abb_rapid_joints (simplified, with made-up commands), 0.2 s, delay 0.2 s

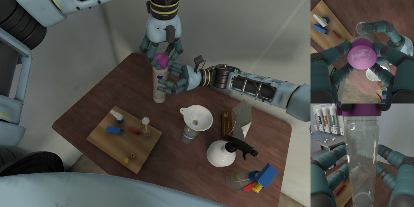R joints 78 23 -109 70 15 62 149, 460 82 237, -30 95 4, 95 30 0, 41, tips 19 -29 130, 19 28 131, -19 29 130, -19 -28 131. L joints 101 30 -83 96 -80 101 15, 457 83 320, 1 1 -100, 59 -81 0, 29, tips 18 22 130, 19 -23 130, -19 -18 130, -19 17 130. Torso joints 707. Base. Head 14 58. Camera 122 17 625, 51 13 -85, 24 -97 0
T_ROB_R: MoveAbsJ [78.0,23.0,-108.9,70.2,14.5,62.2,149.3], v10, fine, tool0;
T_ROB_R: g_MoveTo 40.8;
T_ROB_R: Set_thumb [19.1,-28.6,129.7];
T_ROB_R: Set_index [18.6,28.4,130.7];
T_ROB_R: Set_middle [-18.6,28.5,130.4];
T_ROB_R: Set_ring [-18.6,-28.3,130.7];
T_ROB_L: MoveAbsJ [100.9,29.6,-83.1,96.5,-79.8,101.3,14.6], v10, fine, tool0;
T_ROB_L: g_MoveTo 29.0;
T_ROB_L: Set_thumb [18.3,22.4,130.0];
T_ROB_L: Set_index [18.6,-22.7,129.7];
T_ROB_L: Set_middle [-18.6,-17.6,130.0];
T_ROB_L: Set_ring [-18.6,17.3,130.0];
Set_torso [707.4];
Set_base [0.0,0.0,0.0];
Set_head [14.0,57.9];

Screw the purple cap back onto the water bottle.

T_ROB_R: MoveAbsJ [78.1,23.0,-108.9,70.4,14.6,62.1,149.3], v10, fine, tool0;
T_ROB_R: g_MoveTo 26.1;
T_ROB_R: Set_thumb [18.9,5.0,115.0];
T_ROB_R: Set_index [18.6,-20.2,101.7];
T_ROB_R: Set_middle [-18.6,-19.0,102.6];
T_ROB_R: Set_ring [-18.6,20.4,102.7];
T_ROB_L: MoveAbsJ [98.2,30.9,-79.9,97.8,-81.4,102.1,-44.6], v80, fine, tool0;
T_ROB_L: g_MoveTo 14.0;
T_ROB_L: Set_thumb [16.8,-8.6,114.9];
T_ROB_L: Set_index [23.6,23.3,94.7];
T_ROB_L: Set_middle [-12.6,22.4,104.0];
T_ROB_L: Set_ring [-12.6,-22.7,102.9];
